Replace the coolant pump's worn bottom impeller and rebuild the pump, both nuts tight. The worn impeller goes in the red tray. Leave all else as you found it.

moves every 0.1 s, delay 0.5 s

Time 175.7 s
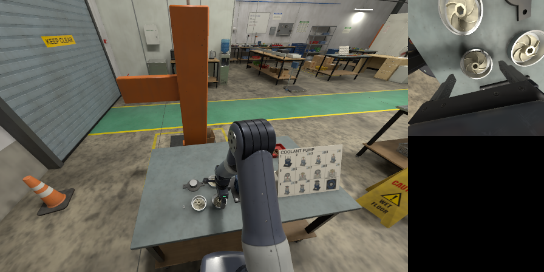C538 R525692350500600500484500599104e532555316

R501504500
R501502500
hold
hold
hold
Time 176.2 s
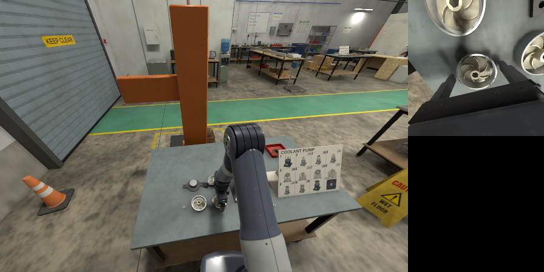C538 R525701350500600500484501599104e530562323

hold
R500499499500500500460
R500499499500500500460
R500500499500500500460
R501500499500500500460
R501500499500500500490
R501500499500500500490
R501500499500500500490
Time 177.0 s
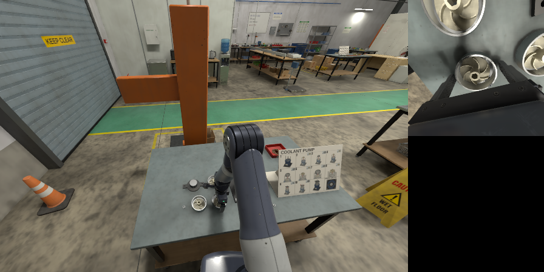C538 R525702350500600500484500599099e530563323

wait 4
R500485500
R501469500
R504455502
R507448503
R510445505
R512446506
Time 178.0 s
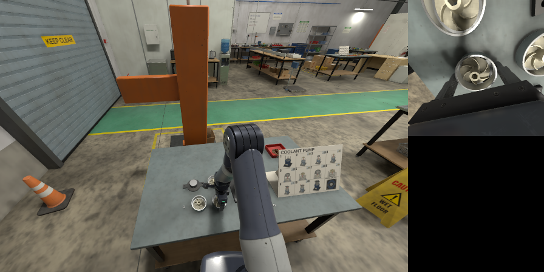C538 R525702350500600500484500599088e530563323

R513447507
R513447507
R514447508
R514446509
R516447509
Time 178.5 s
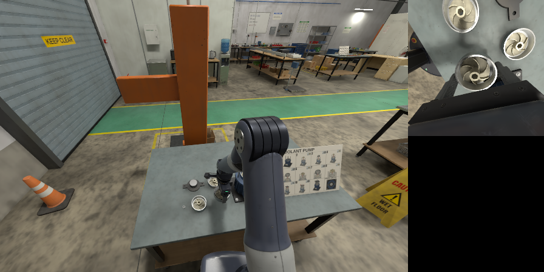C538 R528678351500600500484500599088e535548308

R519449511
R527457515
R534467519
R542482523
R546495525
